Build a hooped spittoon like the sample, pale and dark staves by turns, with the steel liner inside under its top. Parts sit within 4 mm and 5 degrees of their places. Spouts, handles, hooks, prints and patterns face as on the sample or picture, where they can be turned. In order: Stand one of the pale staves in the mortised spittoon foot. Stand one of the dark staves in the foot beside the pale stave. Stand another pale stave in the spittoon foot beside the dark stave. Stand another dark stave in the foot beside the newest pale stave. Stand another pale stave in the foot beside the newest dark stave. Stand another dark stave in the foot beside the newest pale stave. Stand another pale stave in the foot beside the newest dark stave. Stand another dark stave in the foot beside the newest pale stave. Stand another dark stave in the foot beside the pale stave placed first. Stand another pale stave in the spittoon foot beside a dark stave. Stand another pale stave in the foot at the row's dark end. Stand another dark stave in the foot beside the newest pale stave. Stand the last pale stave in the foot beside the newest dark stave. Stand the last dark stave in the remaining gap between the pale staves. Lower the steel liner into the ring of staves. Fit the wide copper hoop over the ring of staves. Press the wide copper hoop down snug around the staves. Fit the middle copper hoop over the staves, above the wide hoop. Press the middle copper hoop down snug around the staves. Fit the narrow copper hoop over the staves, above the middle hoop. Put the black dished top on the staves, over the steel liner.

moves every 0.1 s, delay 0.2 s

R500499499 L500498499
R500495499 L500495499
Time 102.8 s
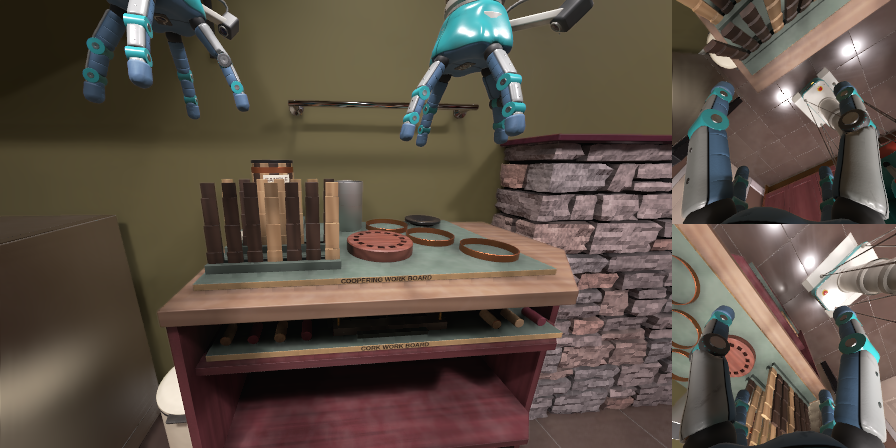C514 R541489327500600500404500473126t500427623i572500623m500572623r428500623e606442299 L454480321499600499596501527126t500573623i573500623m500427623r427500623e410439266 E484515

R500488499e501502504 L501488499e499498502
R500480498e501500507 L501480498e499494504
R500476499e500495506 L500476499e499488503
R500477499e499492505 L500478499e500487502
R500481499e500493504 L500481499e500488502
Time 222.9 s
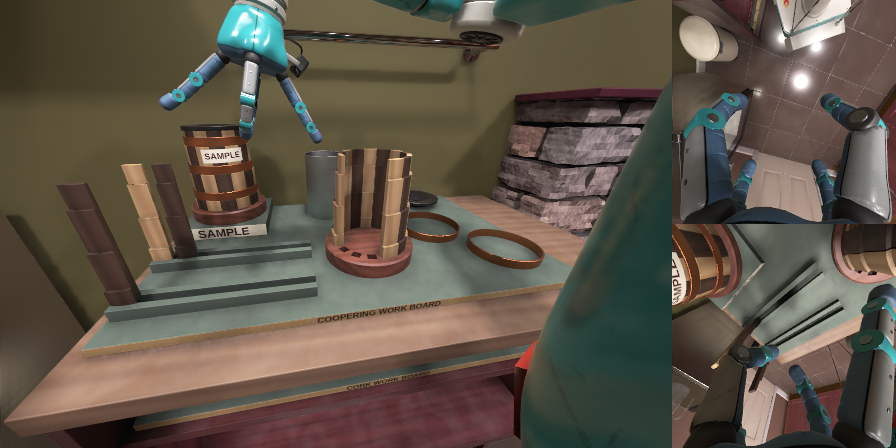C525 R464504335476597492524498403020t500483623i596500608m500517623r409500613e547464349 L396492203500600500596500471102t500558623i558500623m500442623r442500623e395447131 E454526

R454507501502504501500
R466505501501503501500
R476504500
R483503500500501501500
R488501500
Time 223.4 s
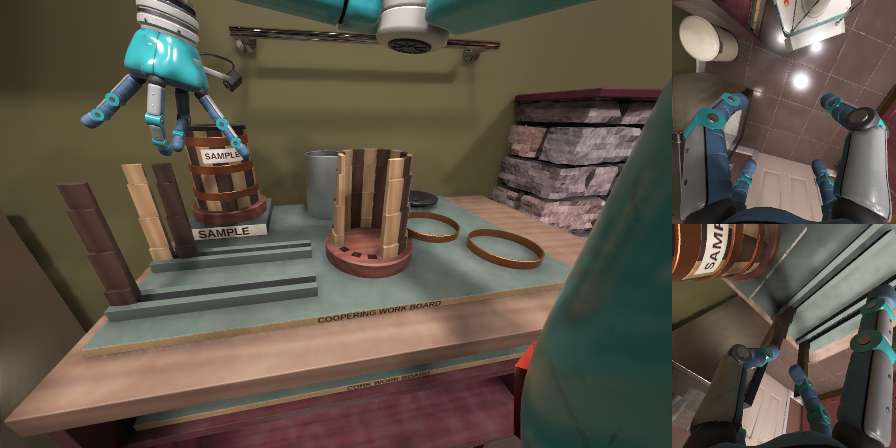C525 R441508337475597495518500402020t500483623i596500609m500517623r409500613e525467344 L396492203500600500596500471102t500558623i558500623m500442623r442500623e395447131 E454526

R494500500501501500500
hold
hold
hold
R501502500499500500500
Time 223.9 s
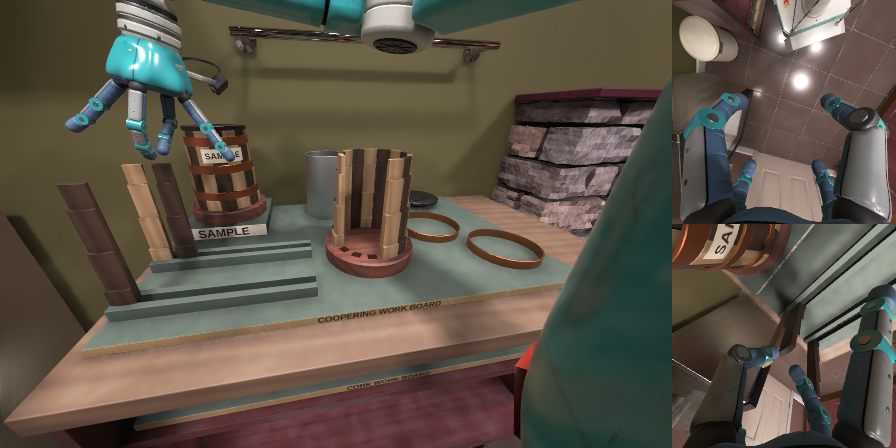C525 R438509337475597496517500401020t500483623i596500609m500517623r409500613e522467342 L396492203500600500596500471102t500558623i558500623m500442623r442500623e395447131 E454526

R500507500
R499511499499500500500
R499513499499500500500t500504500m500496500r495500496
R499512499m500495500
R500509499499500500500t500504500m500495500
R500504499t500504500m500495500
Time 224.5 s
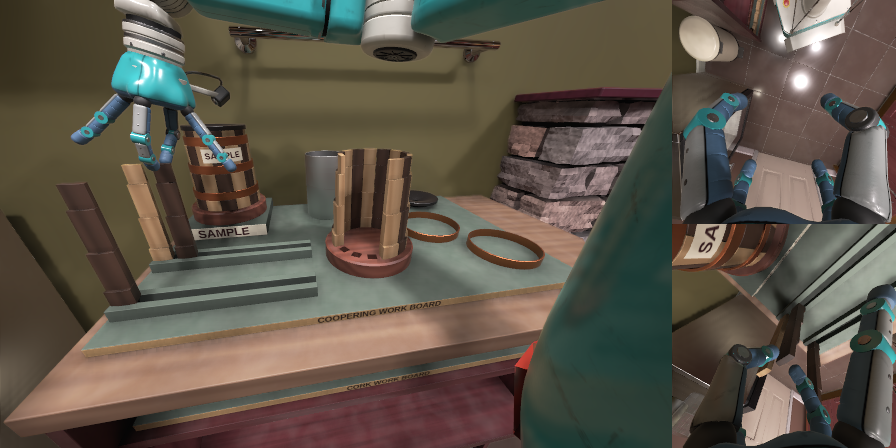C525 R437515337475597494517498401017t500485623i596500609m500515623r407500612e522470342 L396492203500600500596500471102t500558623i558500623m500442623r442500623e395447131 E454526

Rt500504500m500495500
Rt500504500m500495500
Rt500505500m500494500
Rt500503498m500494497
R501497500t500512492i498500502m500481487r502500502
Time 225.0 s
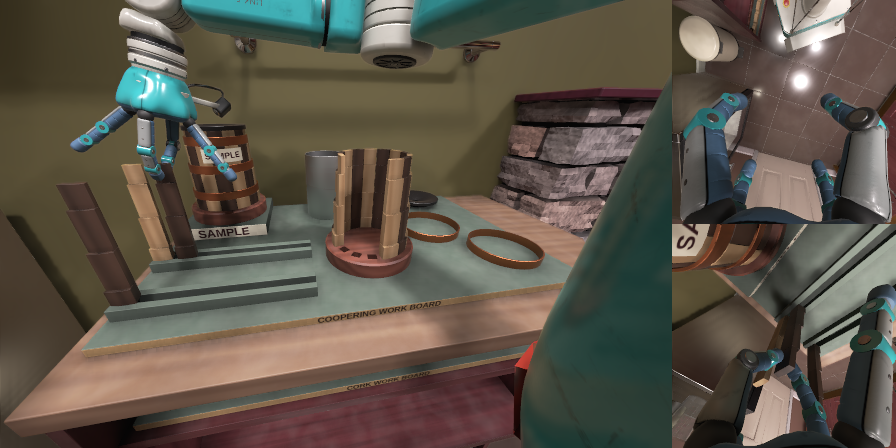C525 R437517337475597493517498401006t500490623i596500609m500510624r404500609e522471342 L396492203500600500596500471102t500558623i558500623m500442623r442500623e395447131 E454526

R501492500t500519486i495500504m500471477r505500504
R502485499t500522484i493500505m500470474r507500506
R506480498500501500500i494500504m500470475
R512477497i495500504r505500504
R524479496500503500500i494500504r505500504
